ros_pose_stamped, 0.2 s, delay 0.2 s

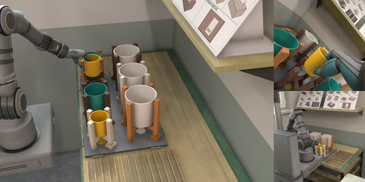R 331 326 214, 29 -1 -96, 96 -3 29, 0, tips 14 31 104, 21 43 106, 6 45 105. Base. Camera 308 -850 929, 17 79 -59, 98 -22 -1
pose: {position: {x: 0.3310, y: 0.3256, z: 0.2138}, orientation: {x: 0.710, y: 0.688, z: 0.104, w: 0.106}}
gripper: {position: 0.0001}
thumb: {thumb_x: 0.0135, thumb_y: 0.0314, thumb_z: 0.1044}
index: {index_x: 0.0206, index_y: 0.0434, index_z: 0.1057}
middle: {middle_x: 0.0063, middle_y: 0.0449, middle_z: 0.1050}
base: {forward: 0.0000, left: 0.0000, turn_left: 0.000}

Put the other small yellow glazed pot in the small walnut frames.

pose: {position: {x: 0.3320, y: 0.3237, z: 0.1744}, orientation: {x: 0.710, y: 0.686, z: 0.117, w: 0.103}}
gripper: {position: 0.0000}
thumb: {thumb_x: 0.0170, thumb_y: 0.0445, thumb_z: 0.0999}
index: {index_x: 0.0184, index_y: 0.0363, index_z: 0.1029}
middle: {middle_x: 0.0052, middle_y: 0.0387, middle_z: 0.1017}
